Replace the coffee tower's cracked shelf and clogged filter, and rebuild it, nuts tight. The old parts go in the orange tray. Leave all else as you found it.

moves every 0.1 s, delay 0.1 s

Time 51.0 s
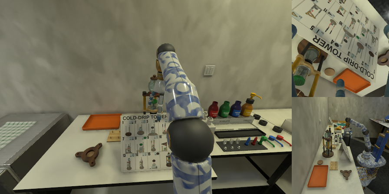C525 R521571366500600500403500476142t500418647i571541647m429541647e525547294 E486525

hold
R500498500
R500494500e500494500
R500489500e500488499
R500483500e500482499
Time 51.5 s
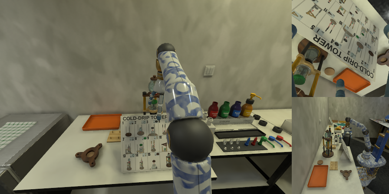C525 R521571366500600500403500476142t500418647i571541647m429541647e525548294 E486525

R500479500e500480501
R500474500e500480503
R501473500e500480504
R500476500e500479502
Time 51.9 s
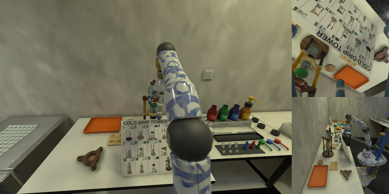C525 R521569365500600500403500476142t500418647i571541647m429541647e525549295 E486525

R500479500e500479500
R500479500e500479500
R500478500e500479500
R500480500e500478499
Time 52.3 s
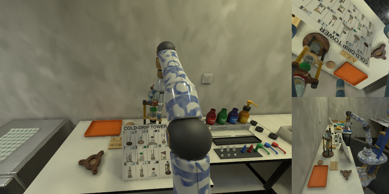C525 R521569366500600500403500476142t500418647i571541647m429541647e525549295 E486525

R500479500e500478499
R500478500e500478500
R500478500e500478500
R500478500e500478500
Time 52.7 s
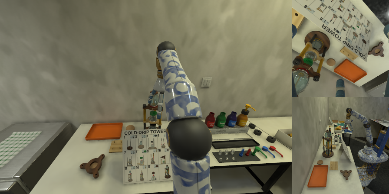C525 R521569366500600500403500476142t500418647i571541647m429541647e525549295 E486525

R500479500e500478499
R500478500e500479500
R500479500e500479500
R500480500e500479499
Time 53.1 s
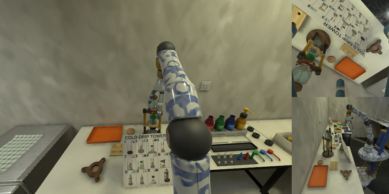C525 R521569366500600500403500476142t500418647i571541647m429541647e525549295 E486525

R500479500e500479500
R501478500e500479500
R501481500e500478498
R500486500e500477494
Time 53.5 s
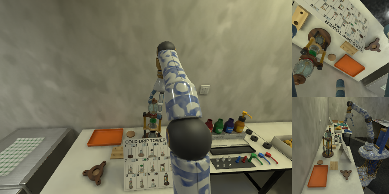C525 R521569366500600500403500476142t500418647i571541647m429541647e525549295 E486525

R500492500e500485496
hold
R500499500
hold
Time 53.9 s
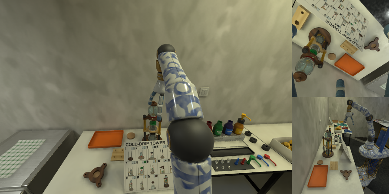C525 R521571366500600500403500476142t500418647i571541647m429541647e525547294 E486525

hold
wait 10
B501500499
B506500496
B514501492
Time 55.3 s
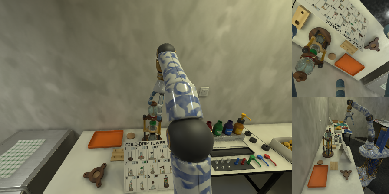C525 R521571366500600500403500476142t500418647i571541647m429541647e525547294 E486525

B523501487
B530501483
B535501479
B539502477
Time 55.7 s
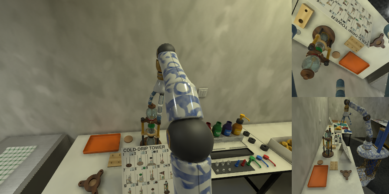C525 R521571366500600500403500476142t500418647i571541647m429541647e525547292 E486525

B542502475
B542502475
B540501476
B537501478
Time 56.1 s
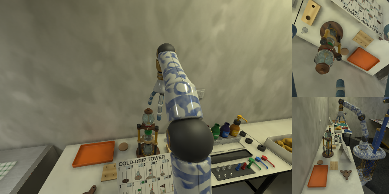C525 R521571366500600500403500476142t500418647i571541647m429541647e525547291 E486525

B533501481
B526501485
B519501489
B510501494
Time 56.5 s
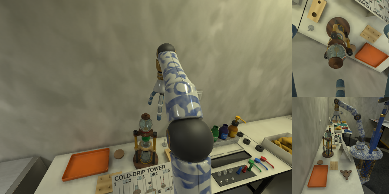C525 R521571365500600500403500476142t500418647i571541647m429541647e525547293 E486525

hold
hold
hold
hold
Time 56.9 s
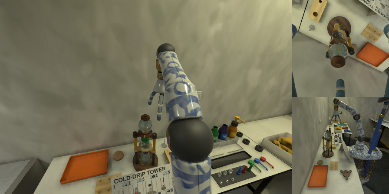C525 R521571366500600500403500476142t500418647i571541647m429541647e524547294 E486525

hold
hold
E502502
E515519
E537548
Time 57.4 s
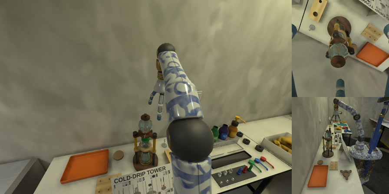C525 R522571365500600500403500476142t500418647i571541647m429541647e525547294 E486525

E560579
E574596
E571592
E552567
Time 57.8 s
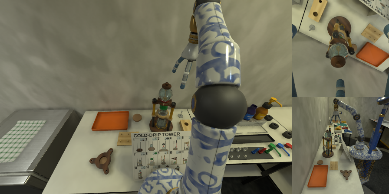C543 R554563359500600500400500500142t500418647i571541647m429541647e540540288 E500543

hold
hold
hold
hold
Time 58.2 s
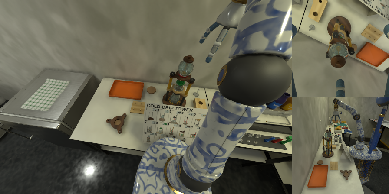C553 R572559352500600500401500513142t500418647i571541647m429541647e548536284 E508553

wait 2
R495501500t500501500i499500500m501500500
R487502501t500507500i494497500m506497500
R476504504501500499500t500512500i490494500m510494500
R467507508t500511500i490494500m509494500
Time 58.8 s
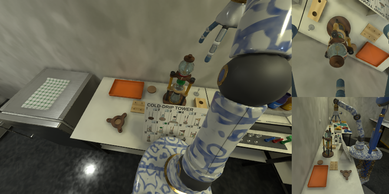C553 R569560352500600500401500514142t500420647i569540647m431540647e548535283 E508553

R463510513501500499500t500509499i491495499m509495499
R466513519501500499500t500506500i491495500m509495500
R476514526502500499500t500505500i491494500m509495500
R487515530502500499500t500505500i490494500m510494500
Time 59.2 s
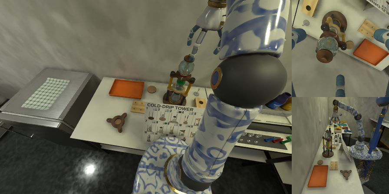C553 R556564358503600501401502514115t500433647i556533647m443533647e544535283 E508553

R500516535t500507500i490494500m510494500
R510517538501500499500t500508500i491495500m510494500
R517518536t500508500i496498500m504498500
R520516529t500508500i497498500m503498500
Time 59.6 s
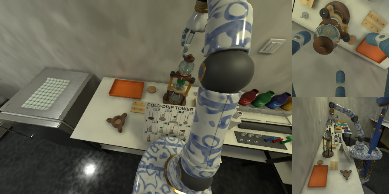C553 R554571372504600503401504514093t500441647i545526647m455526647e543541296 E508553

R516513519t500508500i498499500m502499500
R510509511t500506500i486492498m514492498
R504504504t500499500i499499500m501499500
Rt500501500
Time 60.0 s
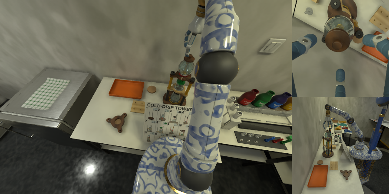C553 R560577381504600503401504514079t500451647i540523647m460523647e546547305 E508553

R500500500t500501500
Ri503502500m497502500
R500500500
R503503500500500501500
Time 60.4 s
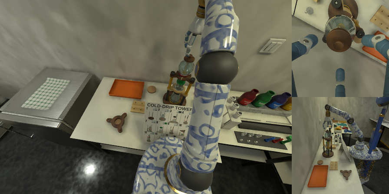C553 R561577381505600503401504514079t500451647i541523647m459523647e547548305 E508553

R505507500
R504514500
R501520500
R500523500
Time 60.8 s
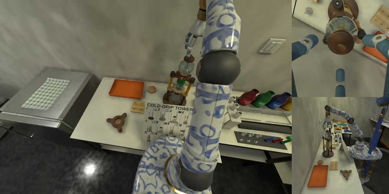C553 R562580381504600503401503514080t500452647i542524647m458524647e547546304 E508553

R500523500
R500519500
R500515500
R500508500
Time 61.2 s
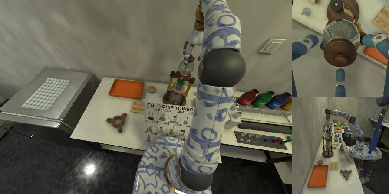C553 R562590381504600503401503514080t500452647i542524647m458524647e546544301 E508553

hold
hold
Rt500505500i496498500m504497500
hold
Rt500505500i496498500m504498500
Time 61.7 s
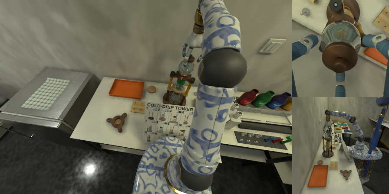C553 R562592381504600503401503514079t500452647i541524647m459524647e546544300 E508553

Rt500505500i496497500m505498500
Rt500505500i496497500m505498500
Rt500505500i496497500m504497500
Rt500505500i495498500m504497500
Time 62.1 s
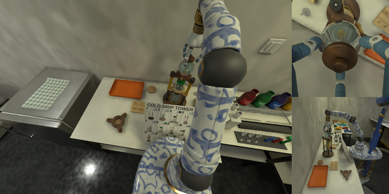C553 R562592381504600503401503514067t500459647i536521647m464521647e546544300 E508553

Rt500505500i495498500m505497500
Rt500506500i495498500
Rt500506500i495497500m500500499
Rt500506500i495497500m499501500
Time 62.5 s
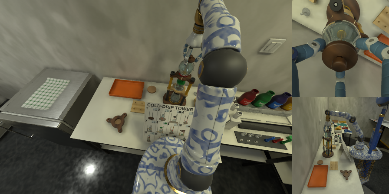C553 R562592381504600503401503514056t500465647i531518647m468518647e546544300 E508553

Rt500500499i496497500
Rt500502500i499499500m501499500
R500500500t500512496i487492495m514491496
Rt500523492i475485488m527484489
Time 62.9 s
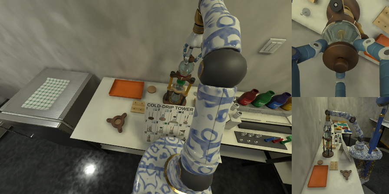C553 R562592381504600503401503514053t500467647i528516647m467519647e546544300 E508553

Rt500529487i467481480m534480482
Ri468481481
Rt500527487
Rm532481483
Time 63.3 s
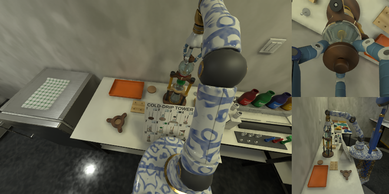C553 R562592381504600503401503514048t500471646i526516646m470518646e546544300 E508553

hold
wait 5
R500493500
R500487499
R500482499
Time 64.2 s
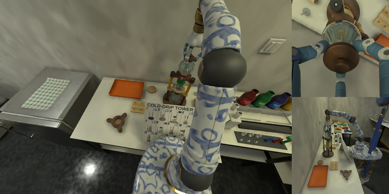C553 R562591381504600503401503514047t500471646i526516646m470518646e546544300 E508553

R500478499
R500477500
R501478500
R506482498
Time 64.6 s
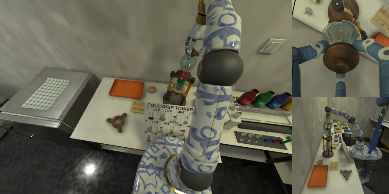C553 R562582381504600503401503514047t500471646i526516646m470518646e547545303 E508553

R514487497
R526492494500499500500
R536496492500498500500
R543500490500498500500
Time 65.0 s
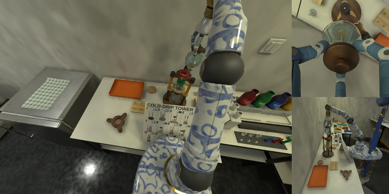C553 R570577380504600503401503513047t500471646i526516646m470518646e550547305 E508553

R545505490500498500500
R544511490
R542515490500499499500
R541519490500498499500
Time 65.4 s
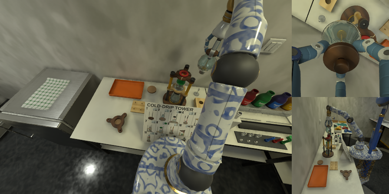C553 R586580376503600503401503510047t500471646i526516646m470518646e557547303 E508553

R539523491
R535529492500498500500
R531533493e505499496
R525536495501498499500e503499497
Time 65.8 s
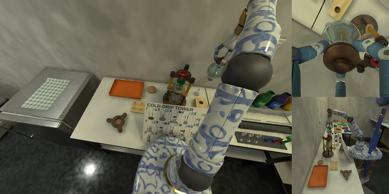C553 R604592372503600503400502507047t500471646i526516646m470518646e563547301 E508553

R519539496e503499497
R514543497500498499500e503500499
R509544498t500525488m532479483e502501501
R504545499500498500500e501502502
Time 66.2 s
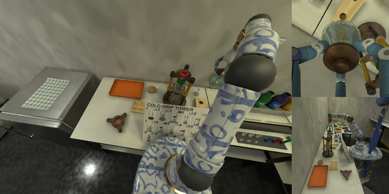C553 R612607371503600504400503505047t500471646i526516646m470518646e564547300 E508553

R500545499
R499545500501498500500
R499545501
R500543500500499500500
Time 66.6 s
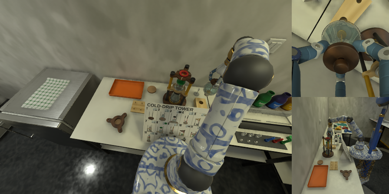C553 R613630370503600504400503502047t500471646i526516646m469518646e565548302 E508553

R500540500500499500500
R500529500
R499519499500499500500
R499508500
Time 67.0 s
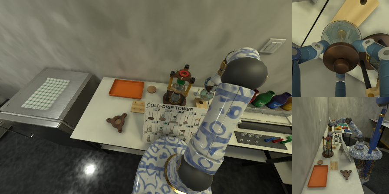C553 R613645370503600504400503501047t500471646i526516646m469518646e567552305 E508553

hold
R500498500
hold
hold
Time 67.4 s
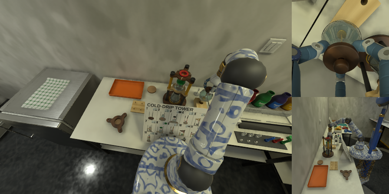C553 R613647370503600504400503500047t500471646i526516646m469518646e568553306 E508553

hold
Ri469480481m532480483
R499500499501500499500
R499501498
R499502497
R499502497
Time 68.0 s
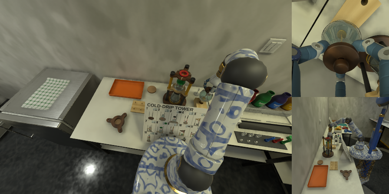C553 R613647370504600505400504500047t500471646i526516646m470518646e567552305 E508553

R499503498
R499503499
R500504500
R500503500
